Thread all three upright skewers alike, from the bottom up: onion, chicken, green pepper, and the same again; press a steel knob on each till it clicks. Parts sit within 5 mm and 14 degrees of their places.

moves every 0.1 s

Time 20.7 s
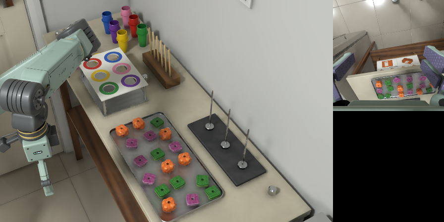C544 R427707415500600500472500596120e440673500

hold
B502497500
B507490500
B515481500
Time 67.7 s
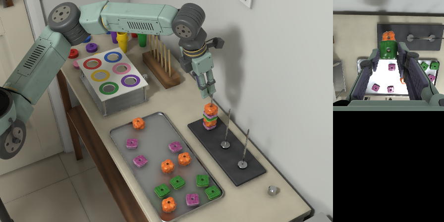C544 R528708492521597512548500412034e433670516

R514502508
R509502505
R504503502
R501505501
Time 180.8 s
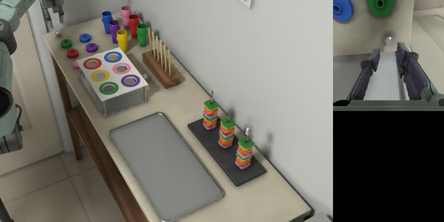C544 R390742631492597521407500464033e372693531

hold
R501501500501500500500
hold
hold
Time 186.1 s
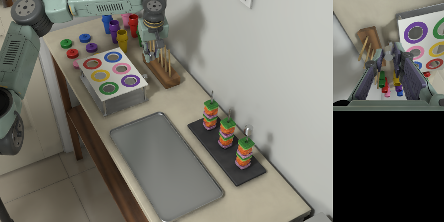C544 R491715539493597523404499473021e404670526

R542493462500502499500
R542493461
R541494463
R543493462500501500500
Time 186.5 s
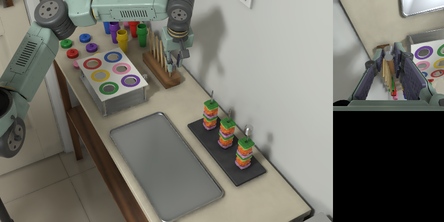C544 R507712524494597523403500474021e422669520

R542493462
R542493461501501499500
R542494462501502499500
R537494466
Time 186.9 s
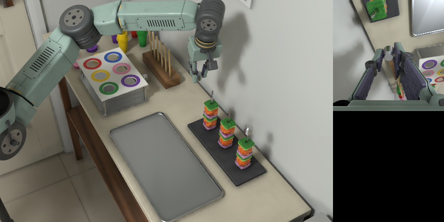C544 R527709506494597524403499476021e442668509

R529495473
R519497483
R509499492
hold
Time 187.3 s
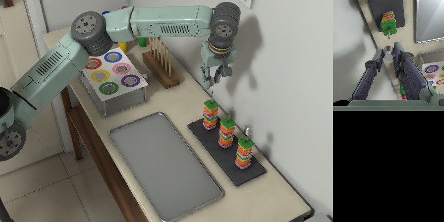C544 R534708500494597524403500476021e451668501

hold
R502499493497501499500
R504499487494501499500
R503500488
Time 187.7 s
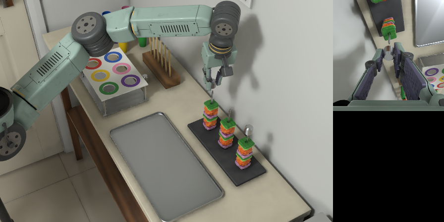C544 R535708496495598519403500477021e451669501

R502502492
R501503496
R500505499
R500508501
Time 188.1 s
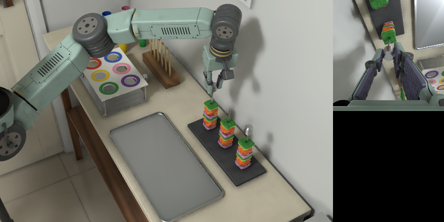C544 R535710495495598519403500477021e452669501

R500509501
R500508500
R500506500
R500504501
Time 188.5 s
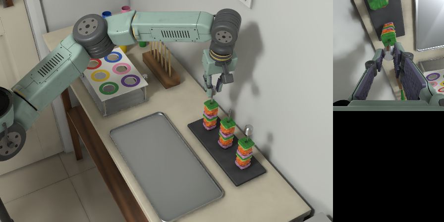C544 R535713495495598519403500477021e451671502

hold
hold
R500505500
R500510500
R500513500
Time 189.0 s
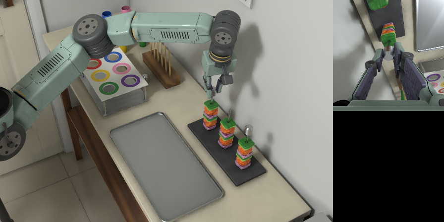C544 R535713495496598519403501477021e451671502

R500516501
R500516501499500501500
hold
R501513501
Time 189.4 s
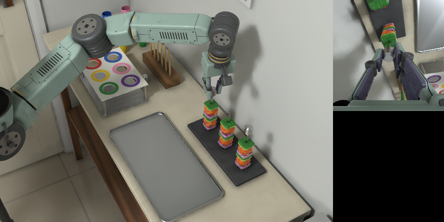C544 R535714495497598519403501477021e451672503

hold
R501512501
R501508501
R501503501
R501500501
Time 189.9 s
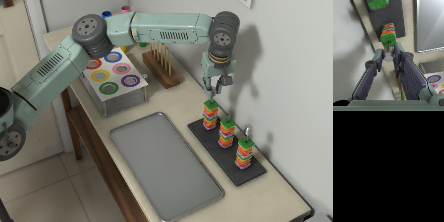C544 R535714495496598519403501477021e451672503

R501498501
hold
hold
R500500500500500500500
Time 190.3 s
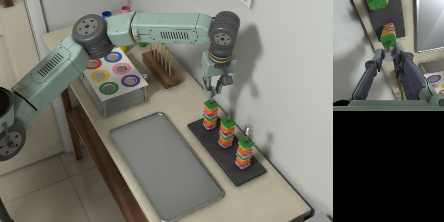C544 R535714495496598518403500477021e451672503

hold
hold
hold
R500500500500500500500
hold
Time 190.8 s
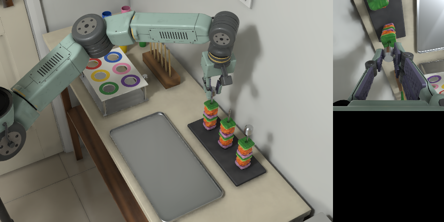C544 R535714495497598518403501477021e450672503

hold
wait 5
R500500500500500500512
hold
hold
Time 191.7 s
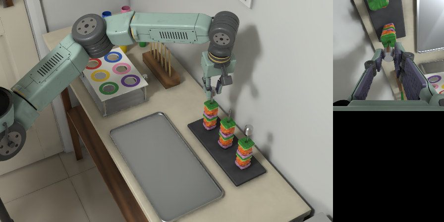C544 R535714495497598518403501477026e450672503

hold
R500498500
R497485504500500501500
R493471509500501501500
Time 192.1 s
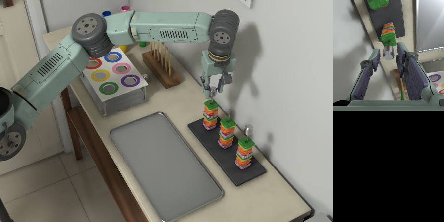C544 R534712495496598518403500477033e450671503

R484478520499506500500
R474497531498513500500
R469511539497517500500
R468515539497518500500
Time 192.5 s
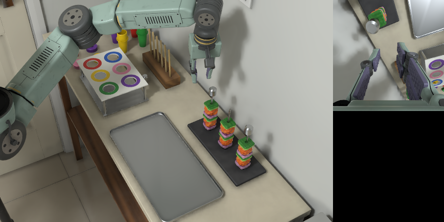C544 R525708507499599516400500493033e439669512

R468515538497518500500
R468516538497519501500
R468516539497519501500
R468516538497518501500
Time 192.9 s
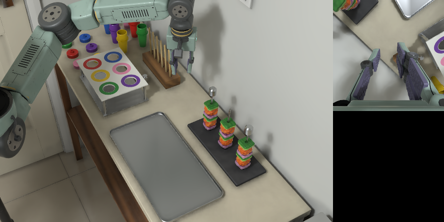C544 R513714522503599513402500518033e421674523

R468515539497518502500
R469515538497519502500
R468516539497519502500
R468516539497519502500
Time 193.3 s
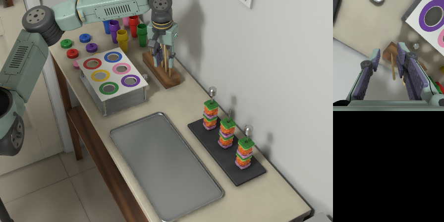C544 R497722540504600506412500547033e407681529

R469519538498519502500
R471524535498519502500
R477534528498519502500
R482541522498518502500
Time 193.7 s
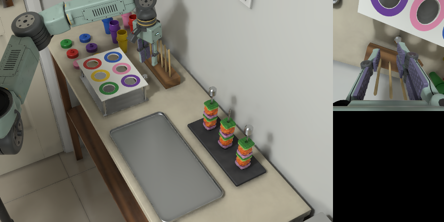C544 R485732555502600502428501570033e398688532

R488537515499515502500
R493528509499511502500
R497515504500506501500
R499505501
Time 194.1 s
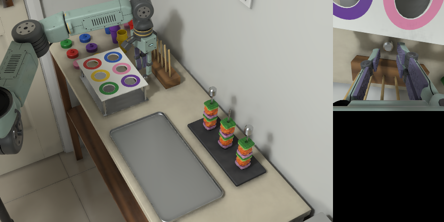C544 R482745560500600500441500581033e396695533

hold
R500500500500500500500
hold
R500501500
R500508499
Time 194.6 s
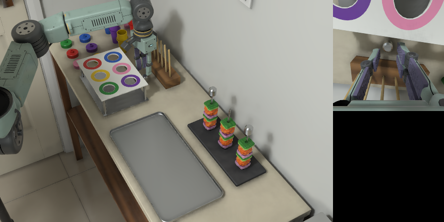C544 R482745560500600500442500581033e396695533

R499517498
R499520498
R500518499
R500513499
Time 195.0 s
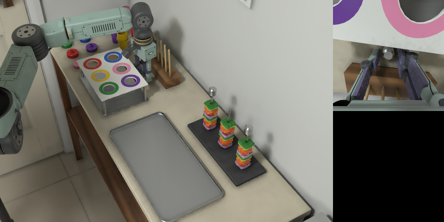C544 R481753559500600500441500581033e395699534

R500508500
R500503500
hold
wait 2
R500500500500500500479
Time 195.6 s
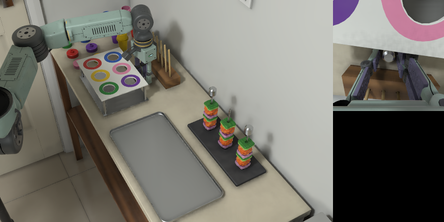C544 R481755559500600500441500581033e394700534

hold
hold
hold
hold
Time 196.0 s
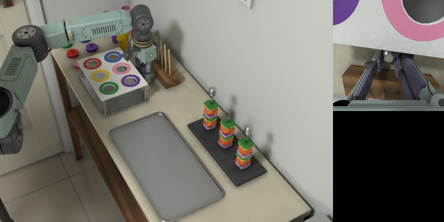C544 R481755559500600500441500581021e394700534

hold
hold
hold
hold
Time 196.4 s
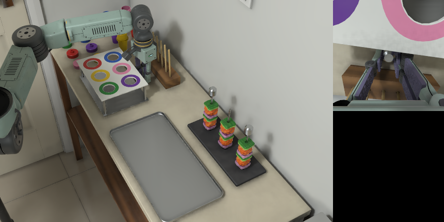C544 R481755559500600500441500581021e394700534

hold
R500491500
R500473500
R500455500
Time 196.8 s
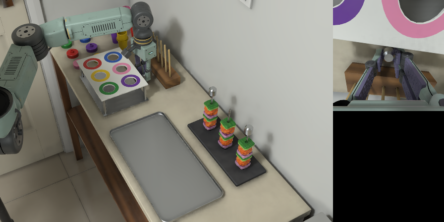C544 R481752559500600500441500581021e395697534

R500447500
R500445500
R500446500
R500444500
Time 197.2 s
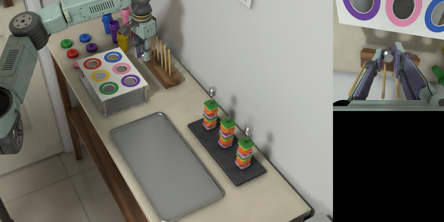C544 R481726559500600500441500581021e397685532

R500446500
R503446498
R506448494
R513456484
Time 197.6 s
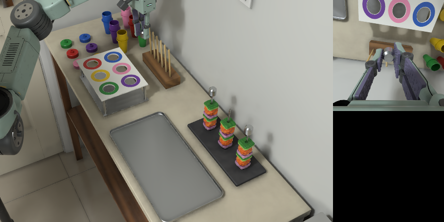C544 R482703558500600499441501581021e403673528

R523473472
R532487463500498500500
R535496459500497500500
R536500458500498500500
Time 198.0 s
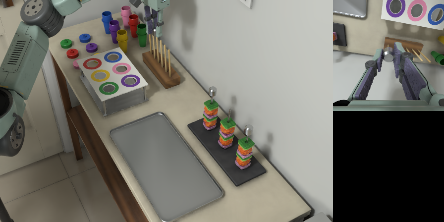C544 R494695543500600500440500580021e413669524

R535500458500498500500
R536500457500498500500
R536500458500498500500
R535500459500497499500
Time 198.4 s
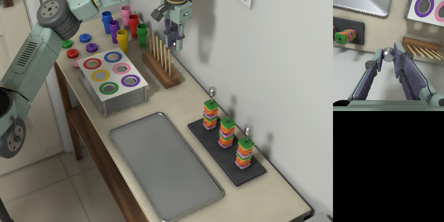C544 R508695527499600500438499578021e426668518

R536500458500497499500
R535500458500498500500
R536500458500498500500
R536500459500498499500
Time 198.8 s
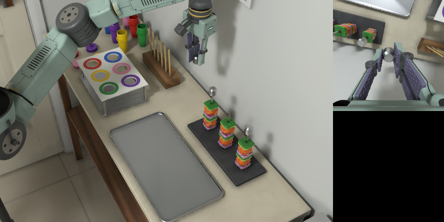C544 R525695507499600500434499576021e441667508

R536500458500498499500
R535500458500498499500
R535501458500498499500
R534507461500498499500
